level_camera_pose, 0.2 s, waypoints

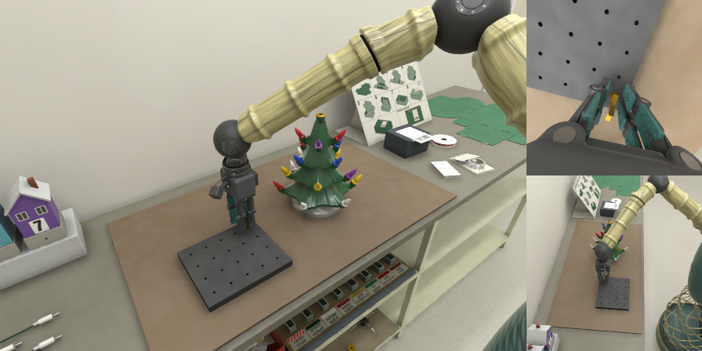R -84 539 631, 1 100 -1, -55 1 84, 25. Base. Camera 1466, -3 54 84, 100 5 0
R479635408501600499445501584025 B500500500

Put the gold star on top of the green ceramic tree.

R479636408500600500445501584025
